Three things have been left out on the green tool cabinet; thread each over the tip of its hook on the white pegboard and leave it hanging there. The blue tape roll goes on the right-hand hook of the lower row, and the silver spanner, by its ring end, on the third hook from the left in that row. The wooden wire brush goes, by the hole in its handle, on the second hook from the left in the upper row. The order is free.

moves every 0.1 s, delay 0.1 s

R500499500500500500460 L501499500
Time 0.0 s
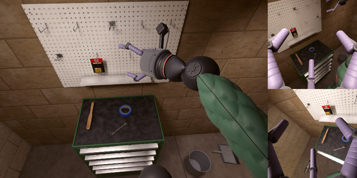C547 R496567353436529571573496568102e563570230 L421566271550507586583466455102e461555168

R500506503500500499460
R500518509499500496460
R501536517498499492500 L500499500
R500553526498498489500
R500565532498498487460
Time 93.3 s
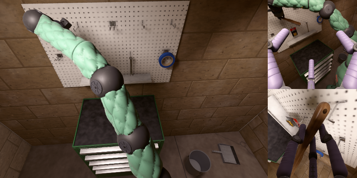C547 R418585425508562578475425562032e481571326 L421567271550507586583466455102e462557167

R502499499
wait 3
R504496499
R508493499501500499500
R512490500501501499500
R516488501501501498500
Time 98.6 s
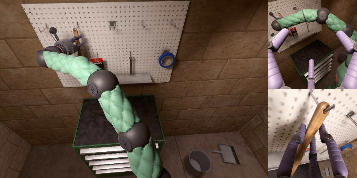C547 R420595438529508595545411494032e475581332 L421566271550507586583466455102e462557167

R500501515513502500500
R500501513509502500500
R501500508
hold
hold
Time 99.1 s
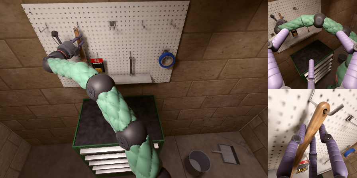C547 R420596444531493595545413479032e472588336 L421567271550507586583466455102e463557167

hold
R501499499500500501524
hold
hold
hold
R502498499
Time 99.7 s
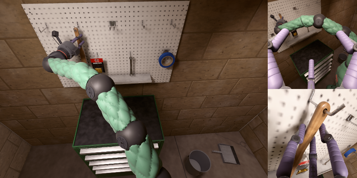C547 R420596444531493595545413479046e472588336 L421567271550507586583466455102e462557167

hold
R501498495
R498499490
R495499481
R492500472
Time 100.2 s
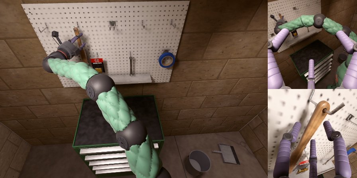C547 R420596443531493595546414479056e472587335 L421566271550507586583466455102e462557167

R492500463
R493500456
R496499449
R500499444
R504499445
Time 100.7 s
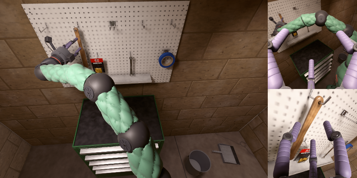C547 R416597427531493595545413479056e474579328 L421567271550507586583466455102e462557167

R505499453
R504499466
hold
R502499493
hold
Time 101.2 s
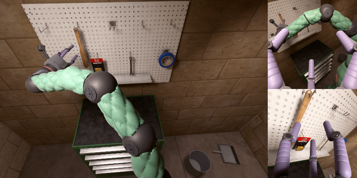C547 R417597411531493595545413479056e476574324 L421566271550507586583466455102e462557168

hold
hold
hold
hold
hold
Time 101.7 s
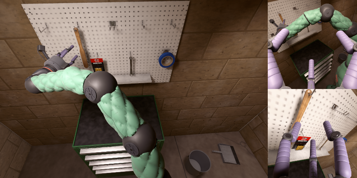C547 R417597411531493595545413479056e476574323 L421566271550507586583466455102e462557167

hold
hold
hold
hold
hold
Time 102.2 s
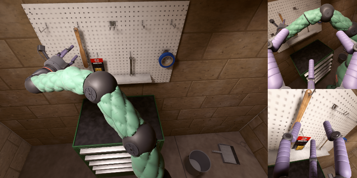C547 R417597411531493595545413479056e476574323 L421567271550507586583466455102e462557167

hold
hold
hold
hold
hold
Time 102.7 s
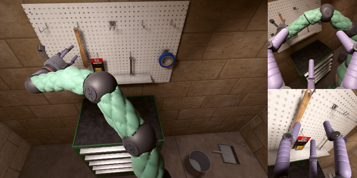C547 R417597411531493595545413479056e476574323 L421567271550507586583466455102e462557167

done
